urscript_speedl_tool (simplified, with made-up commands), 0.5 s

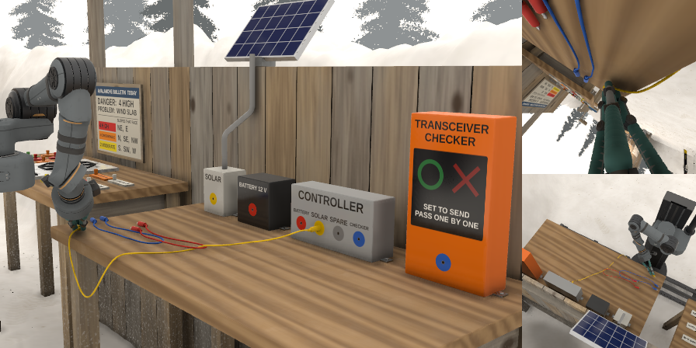R -510 431 1718, -16 62 77, 13 79 -60, 9. Base. Camera 452, 0 16 99, 100 0 0

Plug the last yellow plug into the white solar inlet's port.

speedl(in_tool([0.101, -0.085, -0.103, 0.00, 0.23, 0.18]), a=5)
rq_move(254)
set_base([0.000, 0.000, 0.000])
